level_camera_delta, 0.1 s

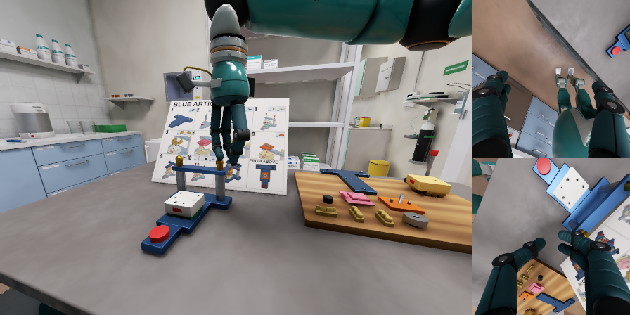R -13 67 283, -1 100 0, -44 0 90, 19, tips 0 -18 145, 12 19 146, -12 18 146. L -326 -25 79, 0 100 0, 91 0 41, 126, tips 0 75 145, 12 -74 147, -12 -74 147. Base. Head -24 14. Camera 206, 0 25 97, 100 0 0

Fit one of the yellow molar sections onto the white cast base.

R530508498500531500501t500497501i500500501m500501501 L500500500 B500500500
